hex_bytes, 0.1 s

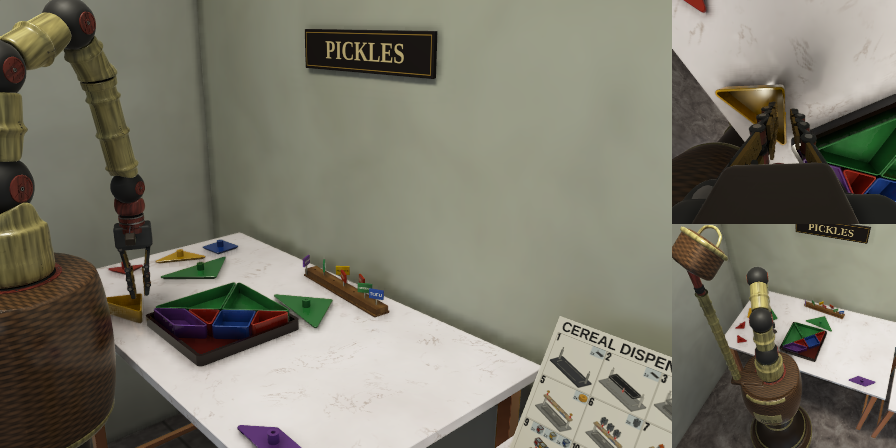R -528 688 1588, 0 100 0, 96 0 26, 20. Base. Camera 757, 0 31 95, 100 1 0

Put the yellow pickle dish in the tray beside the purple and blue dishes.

8048058668047F8800E8B800800800
